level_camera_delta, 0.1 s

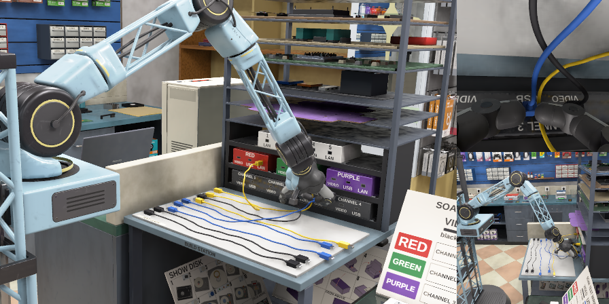R 284 523 1636, 33 72 61, -83 -9 55, 8, tips 0 -20 158, 30 95 176, 0 12 161, -30 95 176. Base. Camera 579, 1 23 97, 100 -3 0

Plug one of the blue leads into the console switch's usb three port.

R506500509501499500492t500517490i500500500m500473481r500500500 B500500500
